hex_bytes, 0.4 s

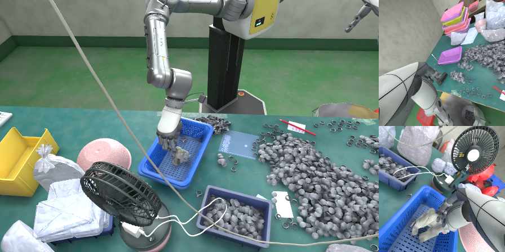R -78 679 539, 0 100 1, -41 1 -91, 0, tips 19 51 132, 27 64 137, 7 61 136, -11 53 131. L 636 438 850, 0 100 0, -65 0 76, 104, tips 9 10 133, 25 -112 135, 6 -113 135, -11 -113 131. Camera 1559, -2 73 68, 100 3 0

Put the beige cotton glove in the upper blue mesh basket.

8048CD9E3800800800FFF800800800800800800800800800800800800800800800800800800000800800800800800800800800800800800800
